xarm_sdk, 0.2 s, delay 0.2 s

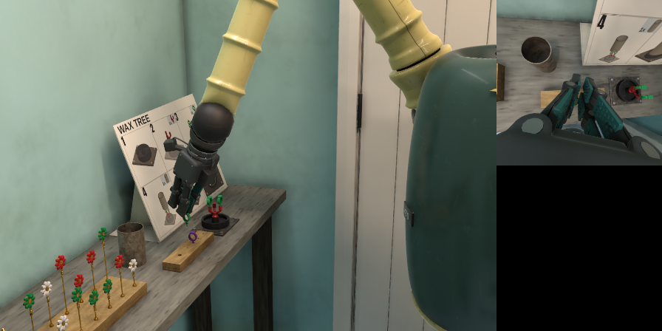R 647 -261 126, 37 -29 -88, -62 -79 0, 8. Camera 460 1006 608, 2 -95 -30, -100 -2 -2
arm.set_servo_cartesian([646.9, -261.1, 125.6, 180.0, -28.1, -38.0])
arm.set_gripper_position(60)

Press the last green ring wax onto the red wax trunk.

arm.set_servo_cartesian([638.3, -285.2, 146.1, 179.7, -27.8, -54.8])
arm.set_gripper_position(1)
